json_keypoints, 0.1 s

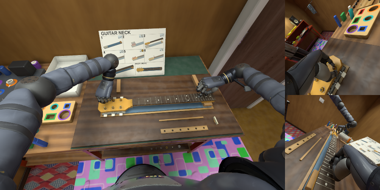R 469 -396 930, -7 34 -94, 9 94 33, 0, tips 21 44 80, 17 50 125, 6 43 75, -10 40 66, -22 39 60. L 528 134 922, 0 0 -100, 83 -56 0, 7, tips 16 -31 124, 16 -61 125, 7 -45 63, -10 -42 56, -22 -42 51. Base. Head -9 54. Camera 122 -11 1493, 58 -9 -81, -16 -99 0
{"right": {"points": [476.6, -436.8, 1042.9, 467.8, -405.8, 926.9, 469.5, -387.0, 933.5], "thumb": [21.0, 44.2, 80.2], "index": [16.8, 50.1, 125.1], "middle": [5.8, 43.2, 74.5], "ring": [-10.0, 40.2, 66.0], "little": [-22.0, 38.8, 60.1]}, "left": {"points": [528.6, 133.6, 1042.4, 539.5, 126.1, 922.4, 517.1, 141.1, 922.4], "thumb": [15.5, -31.0, 123.8], "index": [15.5, -60.7, 124.8], "middle": [6.6, -45.2, 63.0], "ring": [-10.2, -41.6, 56.4], "little": [-21.9, -41.7, 51.0]}, "base": [0.0, 0.0, 0.000], "head": [-0.157, 0.943]}

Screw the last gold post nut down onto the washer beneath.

{"right": {"points": [476.7, -436.5, 1040.4, 467.7, -405.8, 924.3, 469.5, -386.8, 930.9], "thumb": [21.0, 44.3, 80.3], "index": [15.9, 54.8, 126.1], "middle": [5.8, 43.1, 74.6], "ring": [-10.0, 40.2, 65.9], "little": [-22.5, 38.3, 60.5]}, "left": {"points": [528.7, 133.7, 1042.3, 541.2, 127.9, 922.2, 515.6, 139.3, 922.3], "thumb": [15.7, -31.3, 123.8], "index": [14.7, -62.3, 124.9], "ring": [-10.6, -42.2, 56.0], "little": [-21.4, -41.7, 50.9]}}
